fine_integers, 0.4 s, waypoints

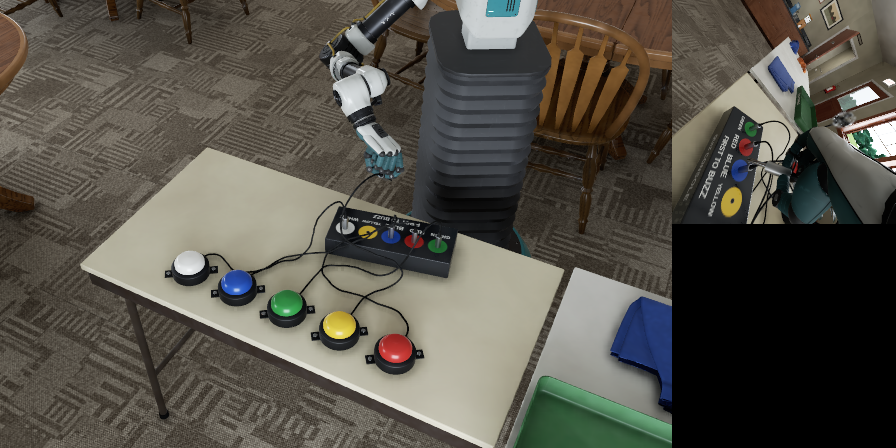R 491 -344 207, 35 -9 -93, 57 81 13, 3, tips 17 35 106, 19 59 108, 7 46 62, -10 43 56, -22 42 51. Base. Camera 1829 -487 1315, -73 2 -68, 2 100 0
49070,-34386,20740,8616,26352,280,277,1719,3470,10570,1858,5942,10781,663,4554,6240,-1025,4282,5580,-2179,4190,5084,0,0,0

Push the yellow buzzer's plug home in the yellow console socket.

46244,-30470,12724,4915,23244,-902,0,1749,3875,10371,1923,5537,10577,665,4556,6232,-1048,4313,5567,-2136,4187,5075,6,-6,-1
